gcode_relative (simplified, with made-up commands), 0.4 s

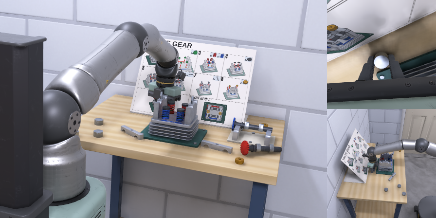R 751 -48 16, 0 0 -100, -34 -94 0, 29. Camera -808 -461 545, 92 24 -29, 28 -96 8

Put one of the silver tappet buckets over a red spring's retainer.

G91 G1 X-1.7 Y-2.6 Z26.2 A0.0 B0.0 C-1.5 S0.0
